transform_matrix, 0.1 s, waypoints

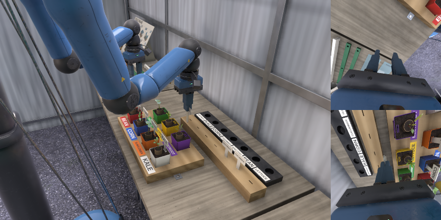R 487 -90 990, 0 0 -100, -99 17 0, 1. L 454 282 1001, 0 0 -100, -98 -17 0, 35. Base. Camera -31 -737 1457, 47 73 -50, 84 -55 -1
right matrix: -0.169 -0.986 0.001 0.487 -0.986 0.169 -0.004 -0.090 0.004 -0.002 -1.000 0.990; gripper: 0.001
left matrix: 0.173 -0.985 -0.002 0.454 -0.985 -0.173 -0.003 0.282 0.002 0.002 -1.000 1.001; gripper: 0.035
base: 0.000 0.000 0.000

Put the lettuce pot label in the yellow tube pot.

right matrix: -0.164 -0.986 -0.003 0.448 -0.986 0.164 0.001 -0.070 0.000 0.003 -1.000 1.006; gripper: 0.000
left matrix: 0.165 -0.986 -0.003 0.453 -0.986 -0.165 0.005 0.282 -0.005 0.002 -1.000 1.002
